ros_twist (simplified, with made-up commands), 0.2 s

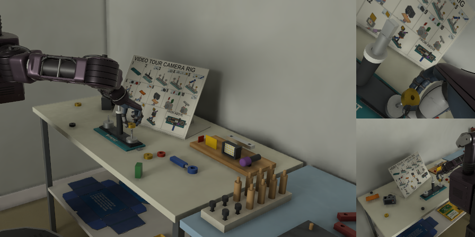R 460 -211 91, 0 0 -100, 100 0 0, 26, tips 13 20 104, 20 58 105, 5 58 105, -9 36 47, -18 35 43. Base. Camera -287 -1436 636, 59 74 -34, 79 -61 3

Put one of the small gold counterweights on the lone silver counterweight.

twist: {linear: {x: 0.000, y: 0.000, z: -0.012}, angular: {x: -0.04, y: -0.02, z: 0.00}}
gripper: {position: 0.012}
thumb: {thumb_x: 0.000, thumb_y: 0.000, thumb_z: 0.000}
index: {index_x: 0.000, index_y: 0.000, index_z: 0.000}
middle: {middle_x: 0.000, middle_y: 0.000, middle_z: 0.000}
ring: {ring_x: 0.000, ring_y: 0.000, ring_z: 0.000}
little: {little_x: 0.000, little_y: 0.000, little_z: 0.000}
cmd_vel: {linear: {x: 0.000, y: 0.000}, angular: {z: 0.00}}
